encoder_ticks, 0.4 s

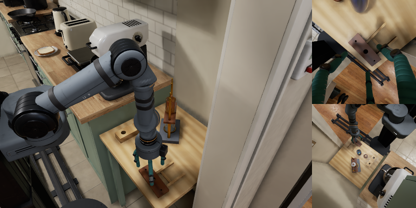R joints 77 -68 58 120 35 2 38, 408 -195 94, 3 1 -100, 99 13 3, 106. Torso joints 880. Base. Camera 184 -699 890, 35 70 -62, 89 -46 -1
2921,1273,2706,3408,2447,2070,2481,106,880,0,0,2048

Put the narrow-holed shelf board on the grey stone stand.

2925,1276,2743,3385,2446,2059,2479,106,880,0,0,2048
